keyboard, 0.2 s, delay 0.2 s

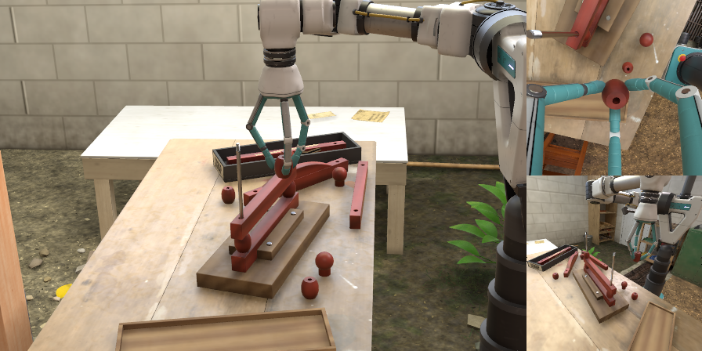R 16 608 1497, 0 100 0, 94 0 -35, 29, tips 0 -19 197, 19 11 199, -18 11 199. Base. Camera 1612, -1 39 92, 100 4 0

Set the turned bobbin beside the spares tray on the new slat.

> a28 r25 w19 z11
